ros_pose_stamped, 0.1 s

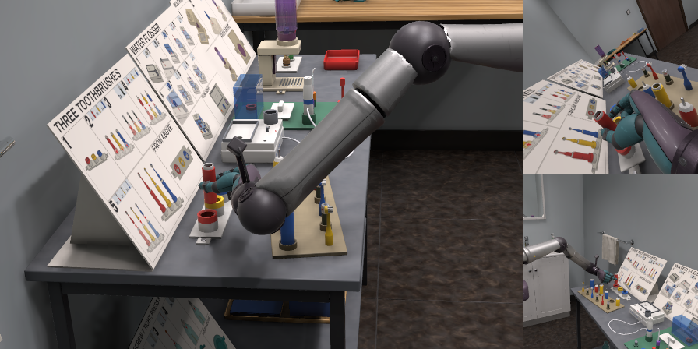R 740 -104 96, 67 -68 -28, -71 -71 2, 9, tips 16 30 124, 15 63 125, 7 45 63, -10 42 56, -22 42 51. Base. Camera 817 1308 718, -11 -91 -40, -99 14 -5
pose: {position: {x: 0.7397, y: -0.1040, z: 0.0957}, orientation: {x: 0.741, y: -0.302, z: 0.551, w: 0.236}}
gripper: {position: 0.0092}
thumb: {thumb_x: 0.0156, thumb_y: 0.0296, thumb_z: 0.1240}
index: {index_x: 0.0153, index_y: 0.0625, index_z: 0.1252}
middle: {middle_x: 0.0069, middle_y: 0.0451, middle_z: 0.0629}
ring: {ring_x: -0.0104, ring_y: 0.0422, ring_z: 0.0558}
little: {little_x: -0.0220, little_y: 0.0417, little_z: 0.0506}
base: {forward: 0.0000, left: 0.0000, turn_left: 0.000}

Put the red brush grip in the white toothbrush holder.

pose: {position: {x: 0.7446, y: -0.1016, z: 0.0907}, orientation: {x: 0.743, y: -0.300, z: 0.549, w: 0.239}}
gripper: {position: 0.0000}
thumb: {thumb_x: 0.0170, thumb_y: 0.0429, thumb_z: 0.1199}
index: {index_x: 0.0172, index_y: 0.0499, index_z: 0.1215}
middle: {middle_x: 0.0069, middle_y: 0.0453, middle_z: 0.0631}
ring: {ring_x: -0.0107, ring_y: 0.0424, ring_z: 0.0556}
little: {little_x: -0.0215, little_y: 0.0417, little_z: 0.0505}
base: {forward: 0.0000, left: -0.0001, turn_left: 0.000}
